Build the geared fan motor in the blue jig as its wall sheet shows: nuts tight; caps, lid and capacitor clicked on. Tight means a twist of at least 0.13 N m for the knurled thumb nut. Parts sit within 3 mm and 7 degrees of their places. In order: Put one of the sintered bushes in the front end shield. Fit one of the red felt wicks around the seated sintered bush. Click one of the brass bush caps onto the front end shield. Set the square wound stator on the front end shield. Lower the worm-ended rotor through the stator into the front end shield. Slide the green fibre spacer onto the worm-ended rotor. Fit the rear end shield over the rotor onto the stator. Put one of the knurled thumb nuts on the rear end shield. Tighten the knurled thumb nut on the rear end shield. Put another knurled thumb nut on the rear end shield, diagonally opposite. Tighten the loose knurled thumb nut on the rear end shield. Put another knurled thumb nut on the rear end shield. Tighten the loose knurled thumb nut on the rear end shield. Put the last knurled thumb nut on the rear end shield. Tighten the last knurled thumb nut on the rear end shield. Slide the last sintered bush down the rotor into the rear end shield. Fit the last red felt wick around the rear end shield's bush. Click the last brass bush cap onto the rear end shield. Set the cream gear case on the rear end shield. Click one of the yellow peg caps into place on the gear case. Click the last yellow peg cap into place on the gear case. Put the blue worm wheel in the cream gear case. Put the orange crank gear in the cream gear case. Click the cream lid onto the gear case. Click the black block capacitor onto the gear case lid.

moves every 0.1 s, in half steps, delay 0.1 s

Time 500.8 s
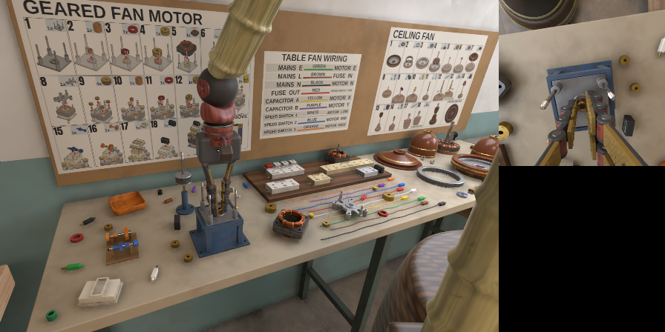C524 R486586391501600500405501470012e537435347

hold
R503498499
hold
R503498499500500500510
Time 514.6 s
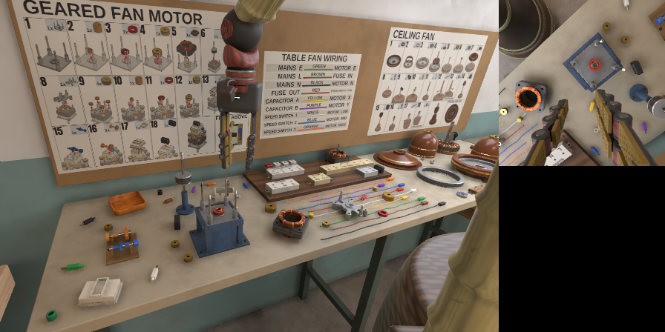C524 R499561403500600500402500521044e554424341

R570578563502476501500
R564592556503478499500
R559598553503480499500
R555598550503482499500
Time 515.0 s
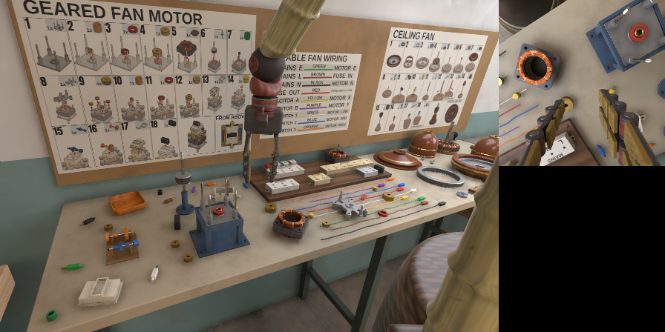C524 R513578417500600499400500503050e555432354

R551592544504484501500
R537570529504488501500
R520544515
R507518504503496499500
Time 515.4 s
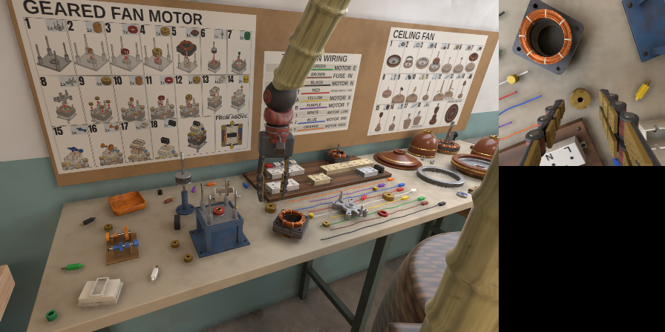C524 R521596425499600499400499493050e555444366

R503504499503498499500
hold
hold
R501504498
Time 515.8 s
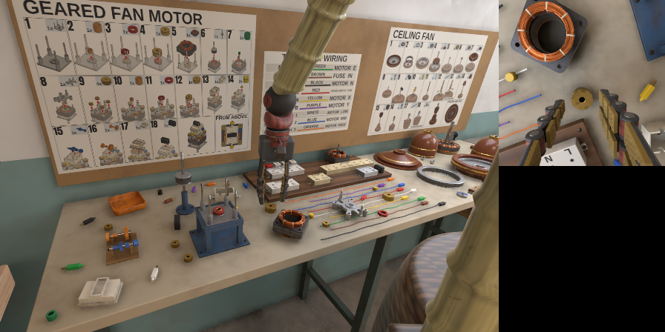C524 R522597426500600500400500492050e555446367

R501512498
R501522498
R501528498
R501522498
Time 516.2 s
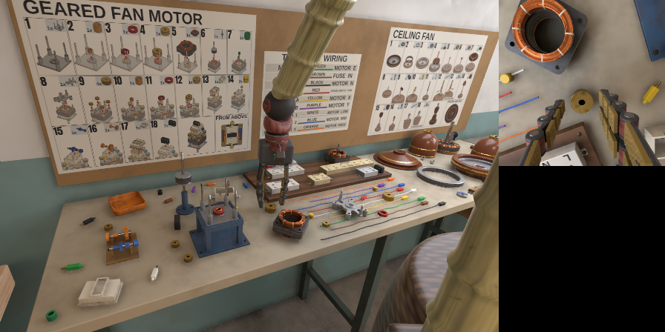C524 R522601426500600500400500492050e554448368

R501512498
R501502498
hold
R503496499
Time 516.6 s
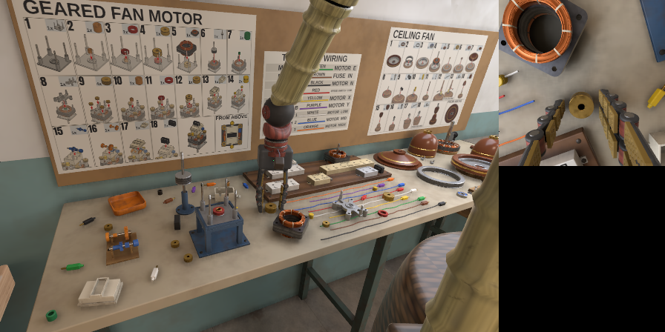C524 R521604426500600500400500492050e553450370

R503496499500500500472
hold
hold
hold
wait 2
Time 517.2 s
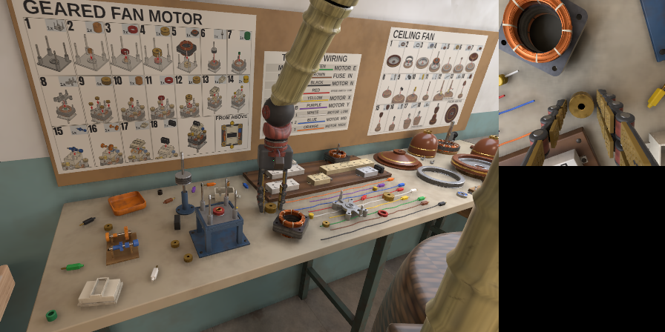C524 R521604426500600500400500492040e553450370

hold
hold
hold
hold
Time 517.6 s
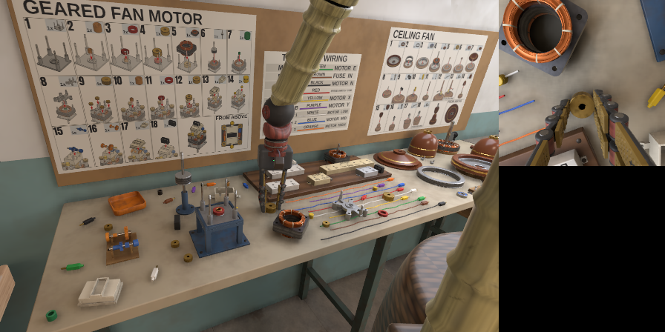C524 R521604426500600500400500492034e553450370

hold
hold
R501482496
R496464492
R483436482500496500500
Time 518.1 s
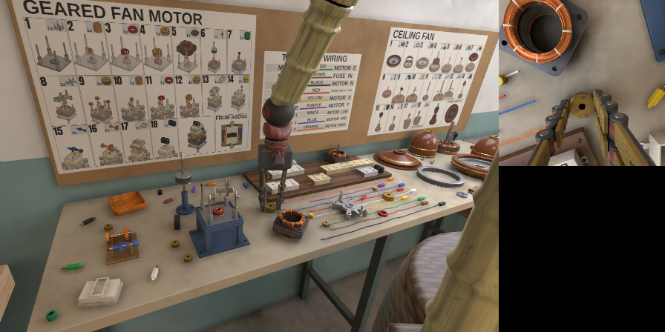C524 R521604425500600500400500492033e553450370

R471414467500490500500
R456398454500486500500
R448394445500484500500
R443392442498484499500
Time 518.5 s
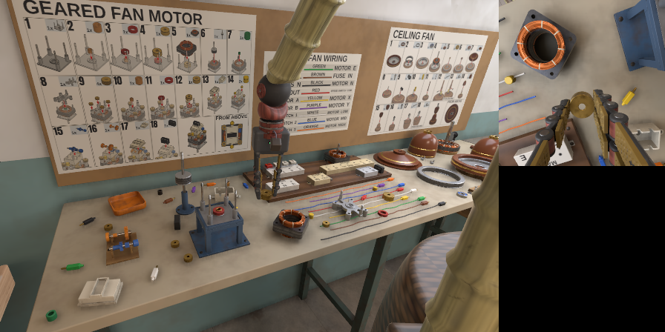C524 R515588420500600501401500486033e554439360

R442394439498484499500
R437408435498482499500
R431430429497480501500
R424462423496478501500
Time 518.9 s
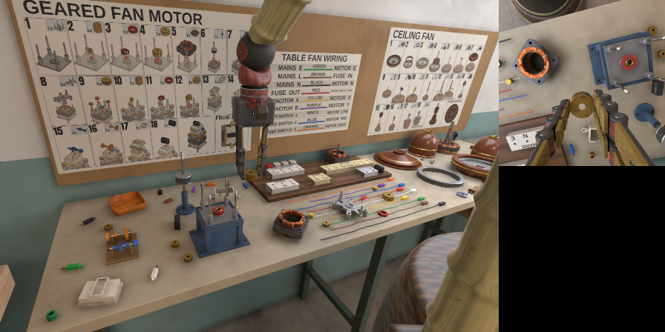C524 R503567407500600502403501475033e554427346

R424494423498478499500
R441528441498482499500
R464550463499488502500
R487562483
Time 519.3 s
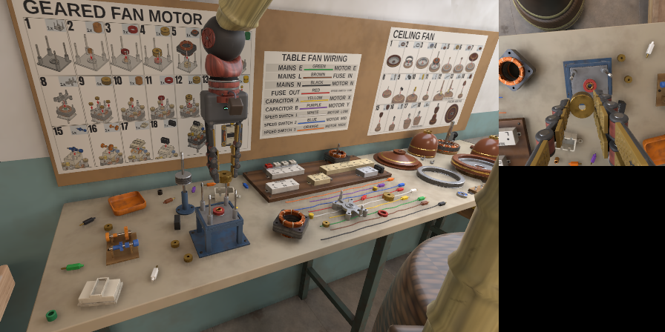C524 R488565393501600501408502461033e547427339

R498562493
R503550497
R503532499
R503514499
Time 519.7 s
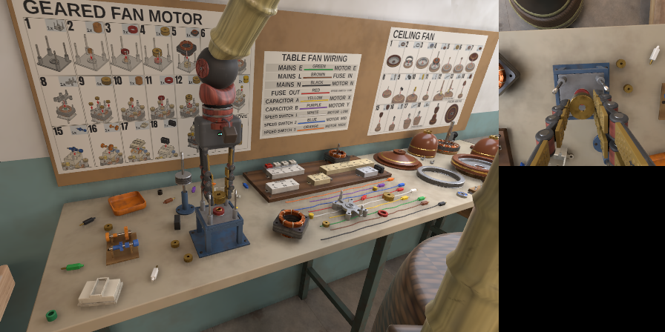C524 R486577391500600500409500459033e542433342

R503504497500500500500
hold
hold
R501504498498500499500
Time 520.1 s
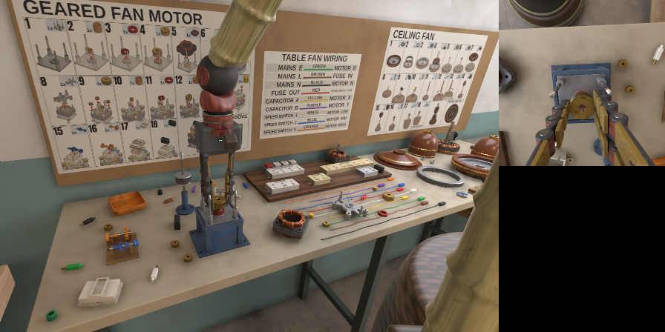C524 R486580391500600500409500459033e541434343

R501512498496500499500
R503516499496500499500
R503516499
R503514499
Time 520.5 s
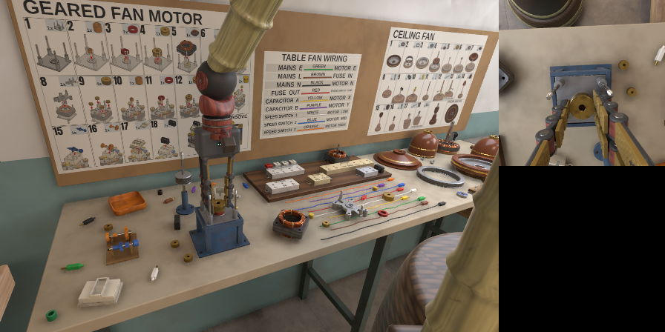C524 R485583391501600498409500459033e540436345

R503510499500500500500
R503516499
R503522497
R501512498
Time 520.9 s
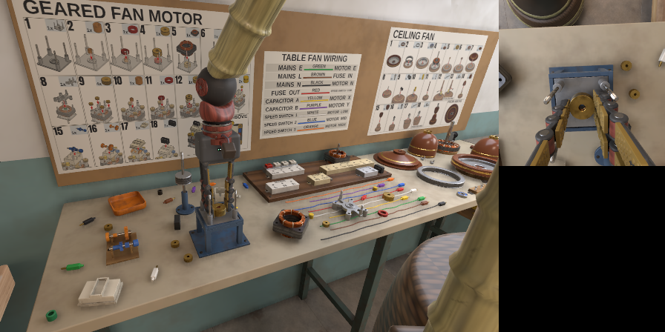C524 R486586391501600497409500459033e538438346

R503508499
hold
hold
R501500498
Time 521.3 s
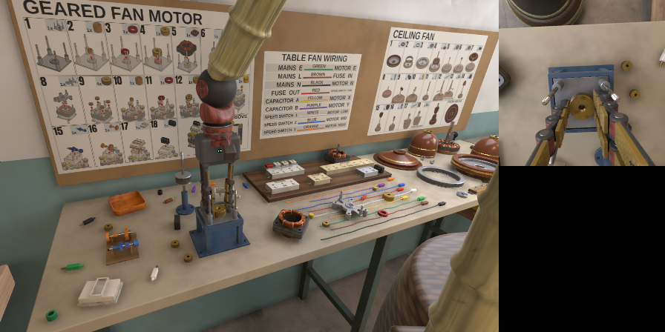C524 R486586391501600497409500459033e538439347

R501492498
hold
R503490497
hold
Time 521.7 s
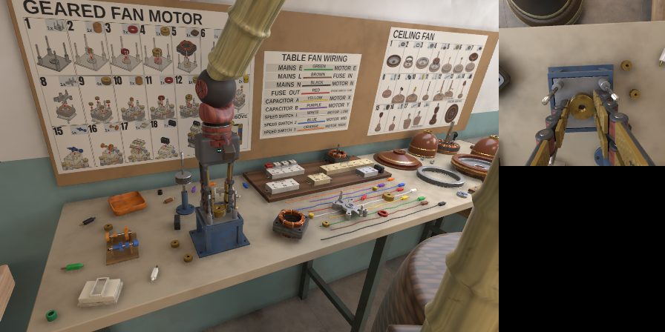C524 R485586391501600497409500459033e538438346

hold
hold
hold
R501498498
R501500498500500500510
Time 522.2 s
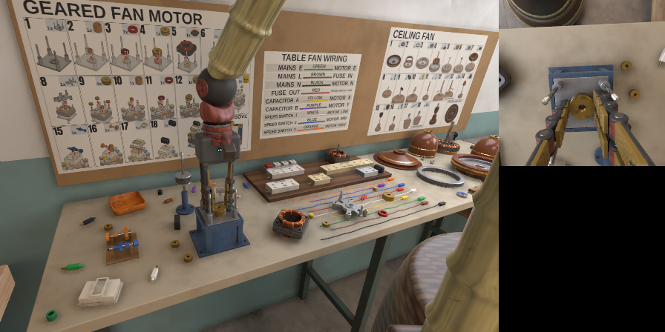C524 R486586391501600498409500459033e539438346

R503500499500500500508
hold
hold
hold
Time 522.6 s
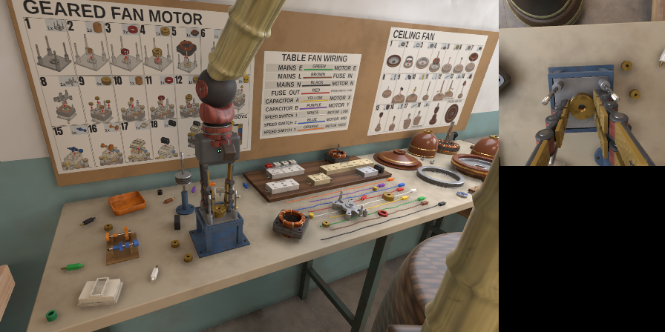C524 R486586391501600497409500459034e538438346

hold
hold
hold
R501484498
R501470498
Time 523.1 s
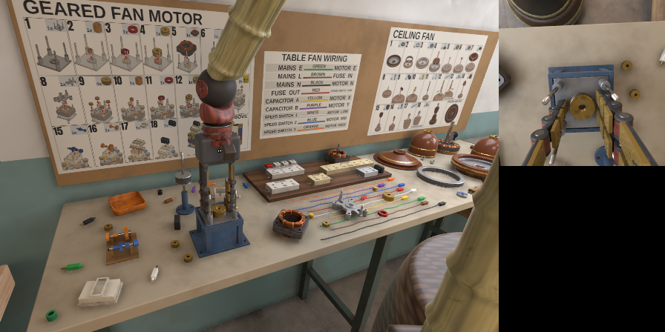C524 R486586391501600497409500459041e538438346

R503448499
R506434496
R503420497
R501420498
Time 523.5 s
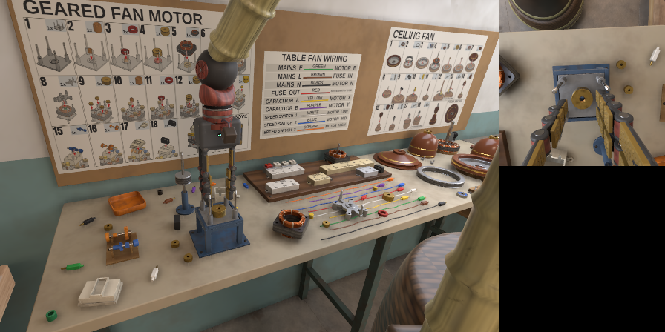C524 R486575391501600498409500459042e542433343

R503420499
R511426499498496499540
R534442505500486500540
R563468512500476500540
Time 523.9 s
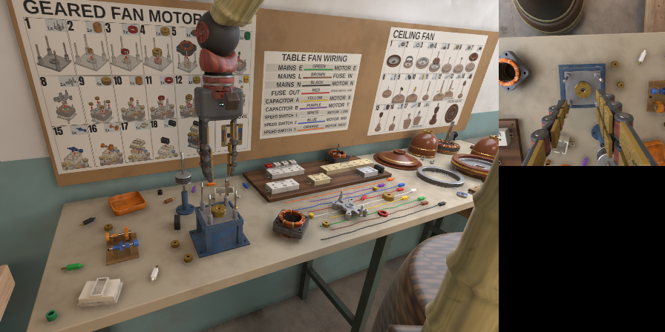C524 R487560391501600498410500457042e548426338

R591500517502464501540
R608526523502456501540
R613546522502454501540
R607556520502456501538
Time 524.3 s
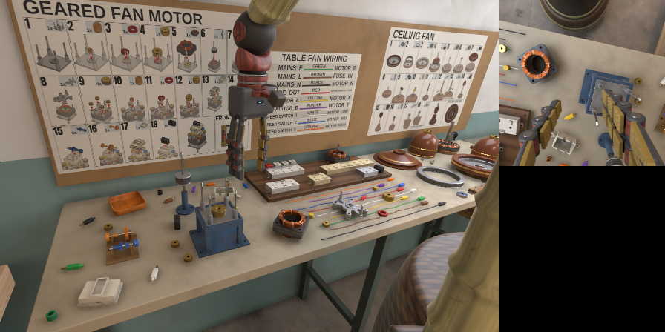C524 R506562396500600499425499434064e557422337

R596572516502460501500
R585584515503466499500
R575592514503470499500
R563586512504474499500
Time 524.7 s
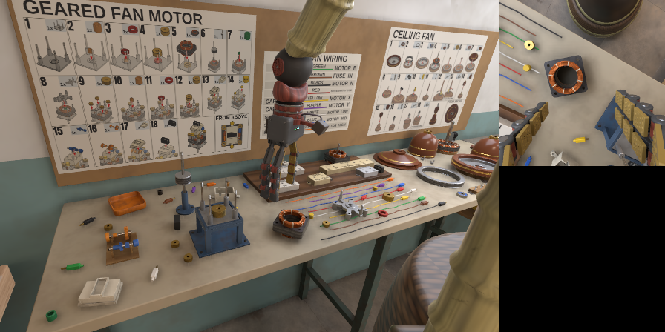C524 R525578400500600499446499416098e562425344

R546568507503482499500
R527542502503490499500
R511518499502496501500
hold
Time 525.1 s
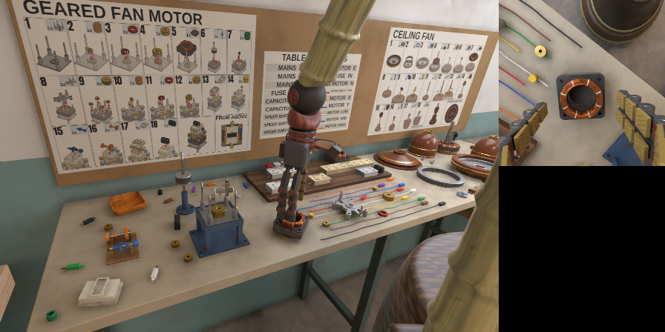C524 R533591401500600499456500410098e562432352

hold
R501510498
R502526501
R503542499500498500500
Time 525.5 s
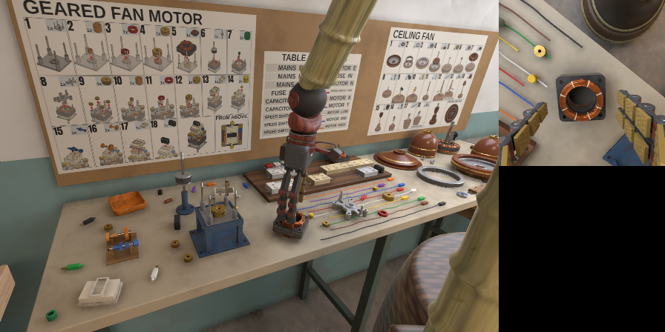C524 R533593401500600500456500410098e562433353

R502546501
R501538498
R501526496
R501512496
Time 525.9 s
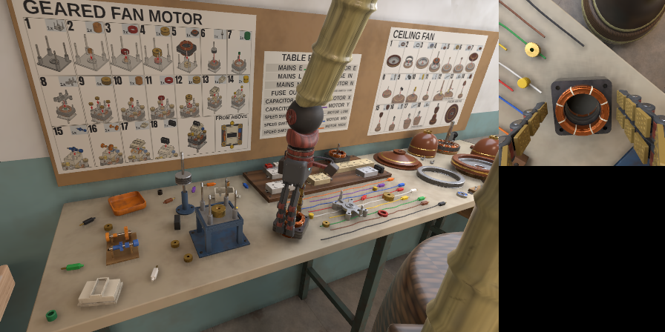C524 R533602402500600500457500410098e559439358

hold
hold
R502496501500500500469
hold
hold
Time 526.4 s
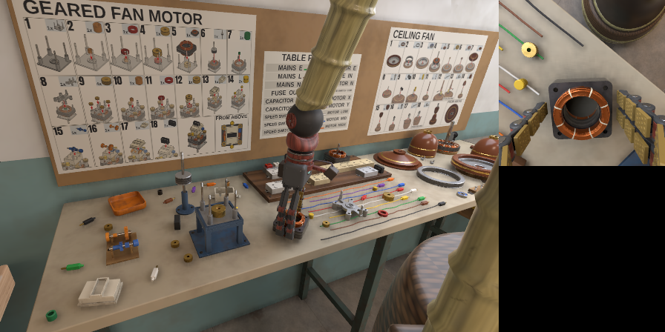C524 R533603401500600500457500410098e558441359

hold
hold
hold
hold
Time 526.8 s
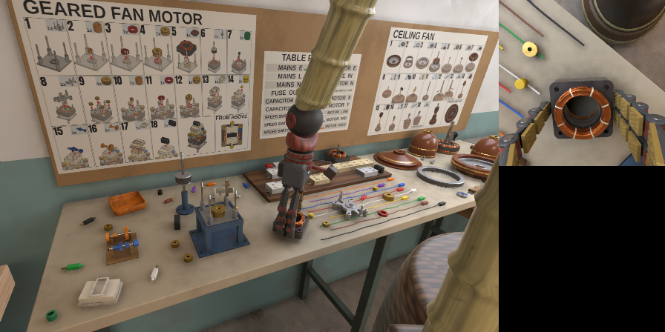C524 R533603402500600500457500410084e558441359

hold
hold
hold
hold
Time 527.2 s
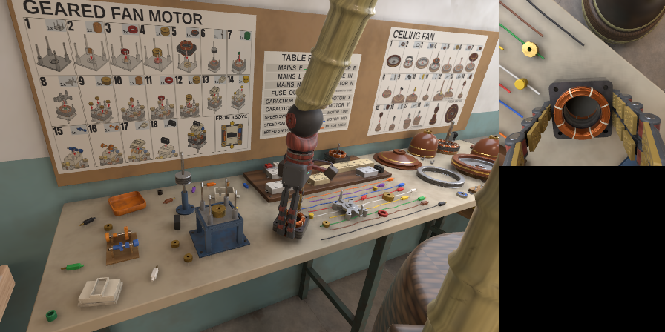C524 R533603402500600500457500410079e558441359

hold
R501482498
R497466497502502501500
R485434495502508501500
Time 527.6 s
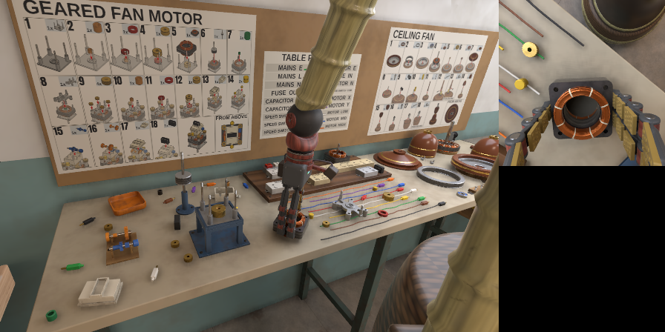C524 R533603401500600499457499410079e559440359

R471404491500514500500
R453384489500520500500
R442382485500524500500
R433386485500526500500
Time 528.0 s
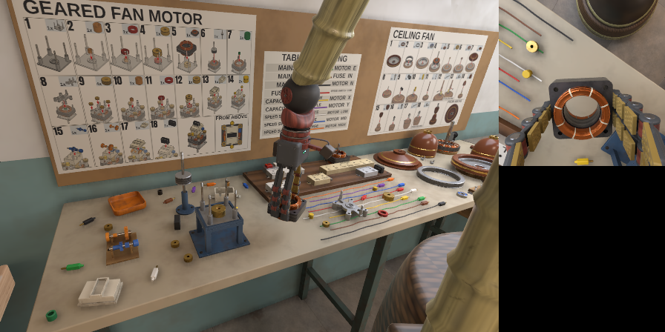C524 R528586400500600501449500414079e561430349

R430390483497530501500
R418402482497536501500
R404418479499540502500
R390444475500544500500
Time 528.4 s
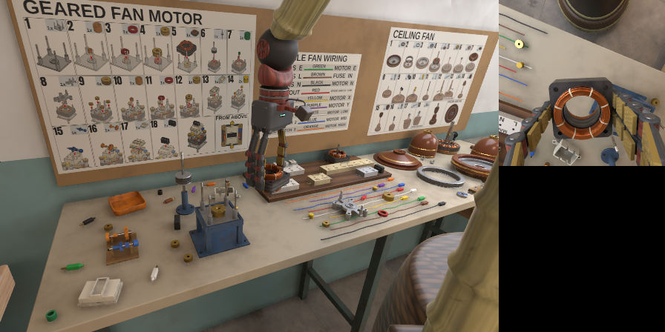C524 R513565397500600500431500428079e560422338

R389468474500546500500
R406498478499540502500
R432518484501528504500
R466526489499516502500
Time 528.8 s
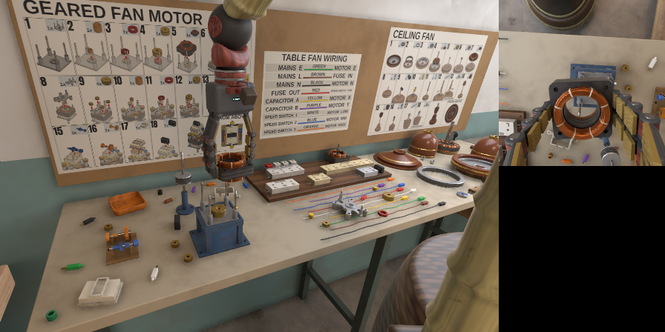C524 R490559392502600501412502452079e551423336

R489520494
R501508498501502503500
hold
hold
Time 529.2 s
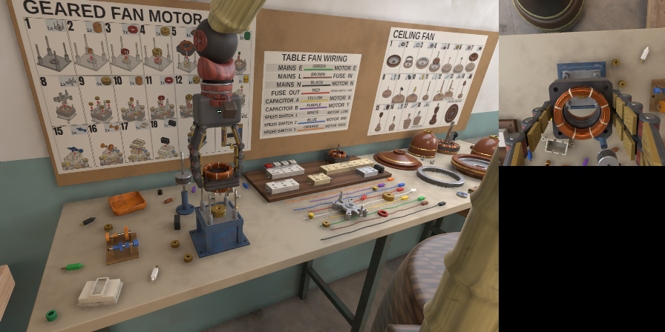C524 R486565391501600500409501459079e547427338

Re480492517
hold
Re482494515
hold
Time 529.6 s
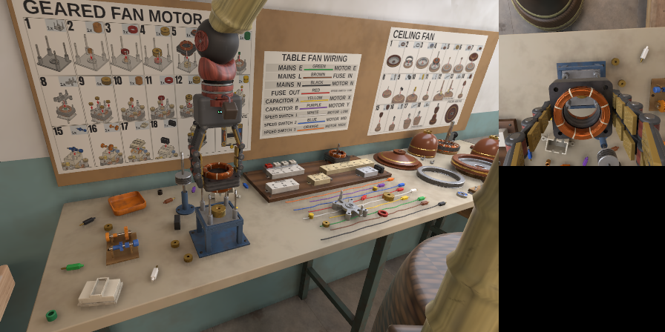C524 R486565391500600501409501459079e546426338

hold
R503498497
R501506496
R501512496
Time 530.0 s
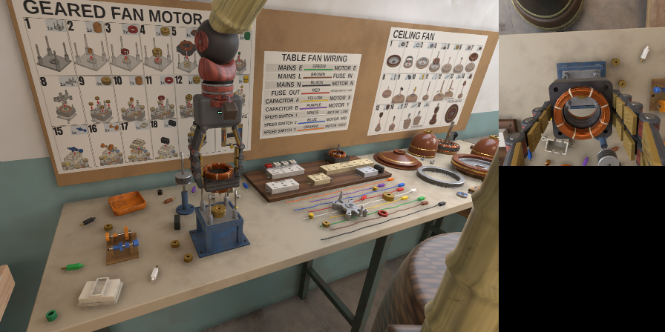C524 R486565391500600501409501459079e546426338

R501514498
R503520499
R503526497
R503530497
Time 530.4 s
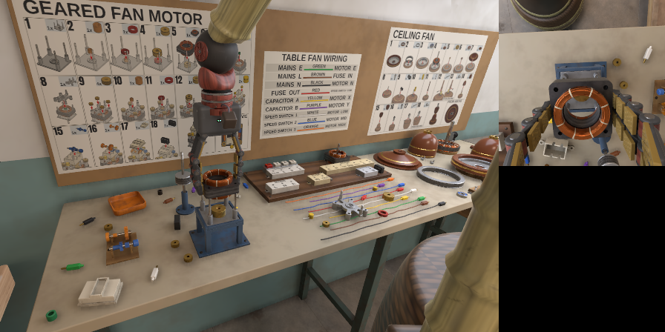C524 R485570391500600501409501459079e544428340

R503532497
R503528499
R503522499
R503512499
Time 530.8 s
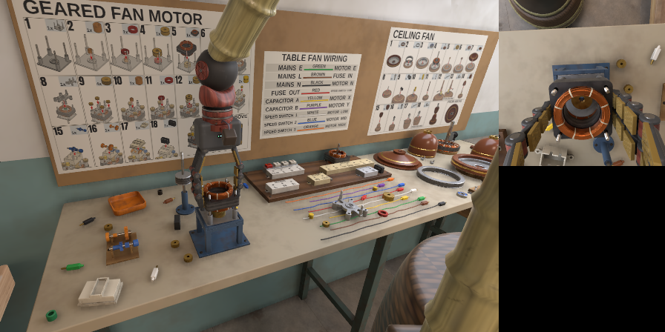C524 R486578391501600501409501459079e541432343

R503504497
hold
Re482498515
Re483496513
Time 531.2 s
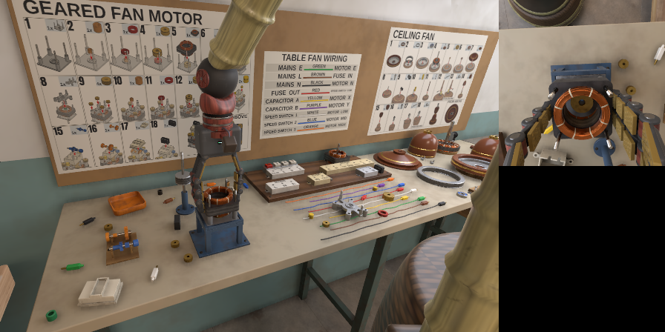C524 R486581391500600501409501459079e541434343

R501494498
hold
R503498497500500500511
R503498497500500500500
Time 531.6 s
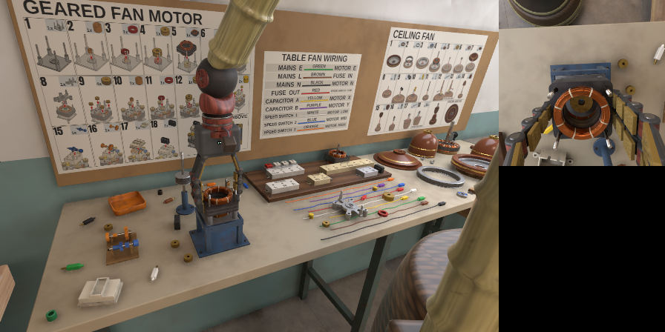C524 R485581391500600500409500459079e539432345

hold
hold
R503496499
hold
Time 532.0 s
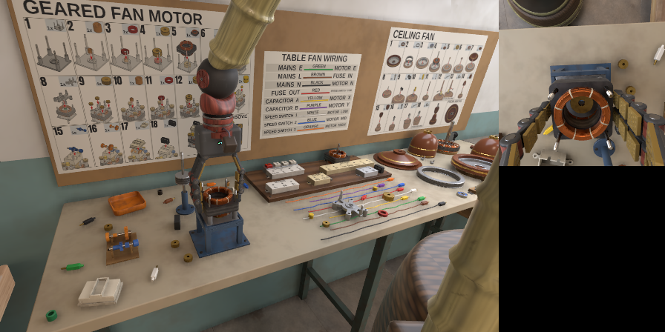C524 R486581391500600500409500459090e539433345

hold
hold
R503484499
R501470498
R501450498
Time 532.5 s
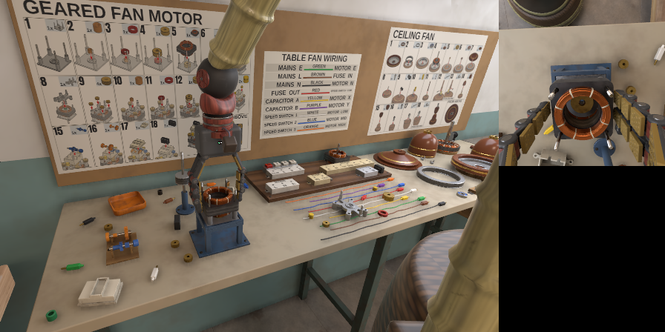C524 R486580391500600500409500459090e539432345

R504436495
R503424497
R500424500500500500460
R487428515500500500460
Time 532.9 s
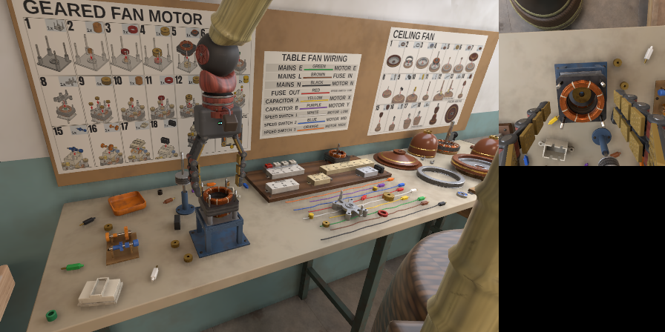C524 R486568391500600501409500459090e544426340

R474436529498500499460
R453454554
R436472574
R425486587500500500460
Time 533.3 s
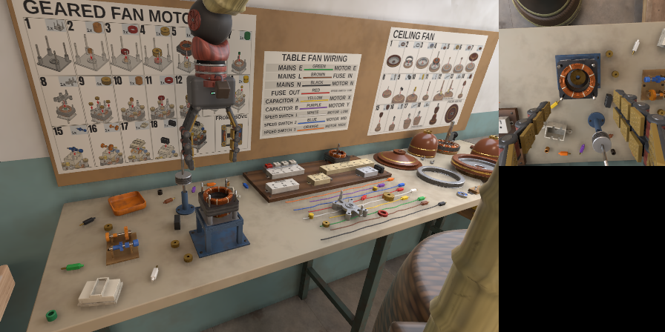C524 R480556397500600500409500459088e545424341

R422490590502500501460
R428494586502500501460
R436498574501500503462
R456504551
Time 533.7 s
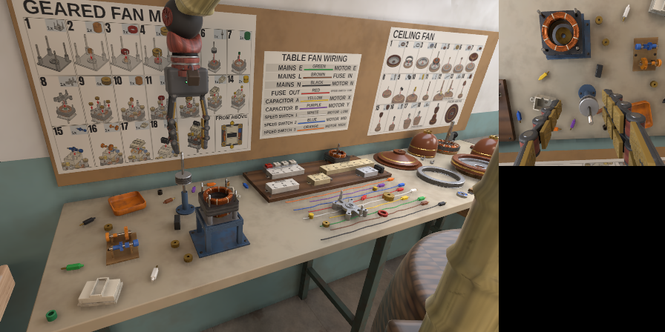C524 R464554416501600499409501459055e534436352

R476506530
R492502510
R500498500
hold
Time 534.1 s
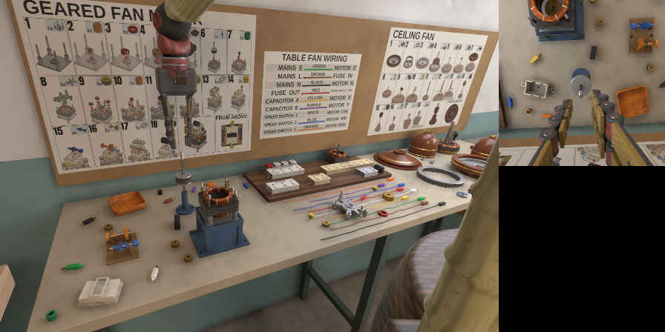C524 R457556424500600499409500459026e529444358

hold
hold
hold
R503508499
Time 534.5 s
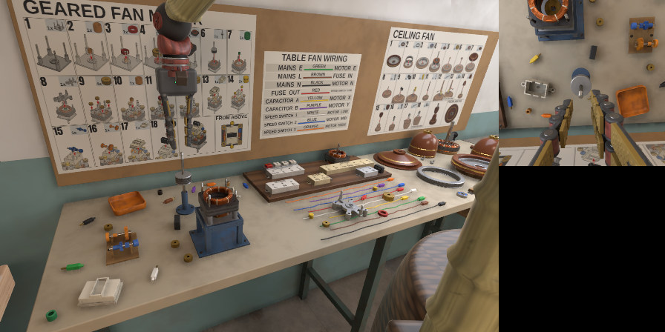C524 R457556424500600500409500459026e529444358

R504522499
R504538499
R504544499
R503540497
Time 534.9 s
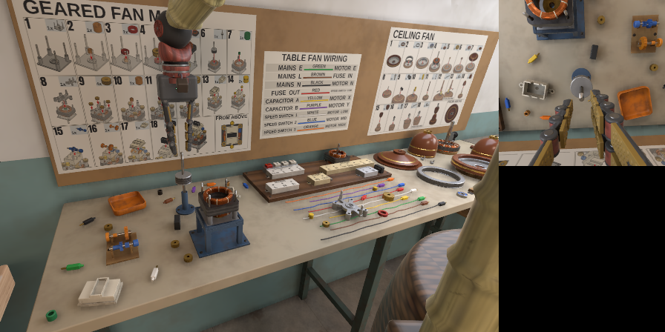C524 R457561424500600500409500459026e528446359

R503526497
R503510497
hold
hold
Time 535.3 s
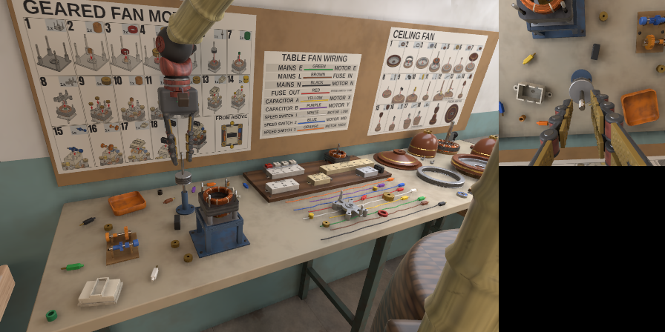C524 R457568424500600500409500459026e527449360

R503496499502500501474
R503496499
R501496496500500500500
hold
